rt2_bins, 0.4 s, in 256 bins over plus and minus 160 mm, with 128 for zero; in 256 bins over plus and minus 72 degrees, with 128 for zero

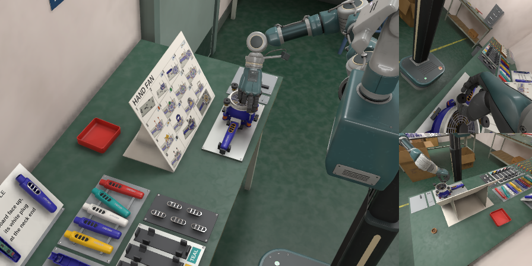R 377 -315 861, 0 0 -100, -19 98 0, 28, tips 15 25 124, 23 68 125, 6 68 125, -10 40 66, -21 39 60. Base. Camera 181 906 1963, 21 -66 -72, -94 -35 5

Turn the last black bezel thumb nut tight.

0 128 129 128 129 129 204 180 128 128 128 128 128 128 128 128 128 128 128 128 128 128 128 128 128 128
